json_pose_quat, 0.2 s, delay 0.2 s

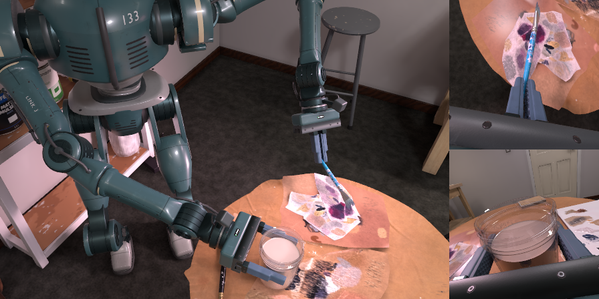R 605 264 70, 62 78 -9, 78 -62 0, 79. L 356 468 64, 59 0 -81, 5 -100 4, 4. Camera 963 26 746, -70 21 -68, 28 96 1
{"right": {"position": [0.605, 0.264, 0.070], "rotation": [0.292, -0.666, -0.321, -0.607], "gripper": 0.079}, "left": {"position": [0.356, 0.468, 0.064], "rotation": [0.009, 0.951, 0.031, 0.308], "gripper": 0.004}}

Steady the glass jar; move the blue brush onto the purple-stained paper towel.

{"right": {"position": [0.606, 0.264, 0.070], "rotation": [0.290, -0.665, -0.322, -0.608], "gripper": 0.075}, "left": {"position": [0.355, 0.470, 0.052], "rotation": [0.001, 0.949, 0.015, 0.314], "gripper": 0.000}}
